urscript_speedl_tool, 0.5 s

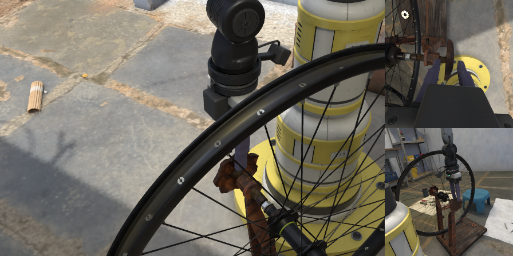R 26 460 443, -2 100 -1, -49 0 87, 30. Camera 928, -6 67 74, 100 8 0

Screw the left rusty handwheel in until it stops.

speedl(in_tool([-0.052, 0.000, 0.017, -0.01, 0.50, 0.00]), a=5)
rq_move(160)
